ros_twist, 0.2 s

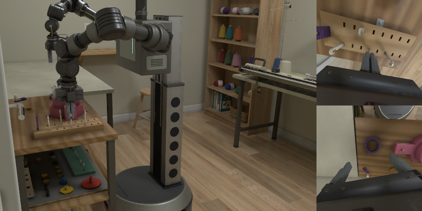R 458 -328 220, 0 0 -100, -24 97 0, 110. L 518 284 82, 0 0 -100, -100 2 0, 3. Base. Camera 807 1631 531, -45 -85 -29, -88 47 2

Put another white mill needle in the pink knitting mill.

right_twist: {linear: {x: 0.000, y: 0.000, z: 0.000}, angular: {x: 0.00, y: 0.00, z: 0.00}}
right_gripper: {position: 0.110}
left_twist: {linear: {x: 0.001, y: 0.000, z: 0.028}, angular: {x: 0.00, y: 0.00, z: 0.00}}
left_gripper: {position: 0.000}
cmd_vel: {linear: {x: 0.000, y: 0.000}, angular: {z: 0.00}}
